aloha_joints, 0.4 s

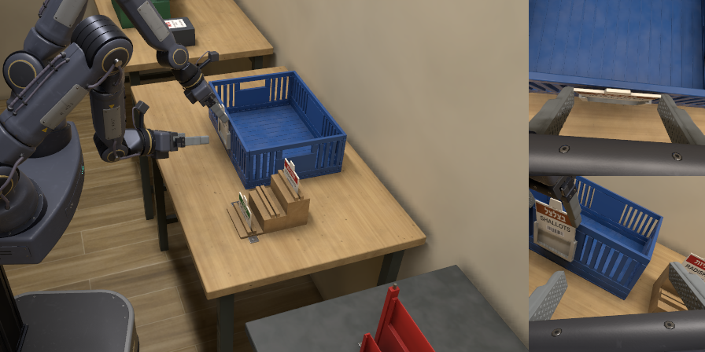R joints -37 63 2 123 14 -72 135, 458 116 179, 84 48 -26, 55 -73 42, 109. L joints -7 34 -25 114 26 -5 154, 531 308 145, 56 9 -82, 27 -96 7, 89. Torso joints 576. Base. Camera 517 -1111 1024, 9 78 -62, 100 -7 5
[-0.124, 0.588, -0.438, 1.992, 0.455, -0.090, 2.696, 0.81, -0.644, 1.094, 0.029, 2.154, 0.252, -1.259, 2.362, 0.99, 0.576, 0.000, 0.000, 0.000]

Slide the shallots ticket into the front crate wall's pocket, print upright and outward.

[-0.192, 0.641, -0.497, 1.993, 0.484, -0.127, 2.692, 0.79, -0.644, 1.095, 0.029, 2.155, 0.252, -1.261, 2.363, 0.99, 0.576, 0.000, 0.000, 0.000]
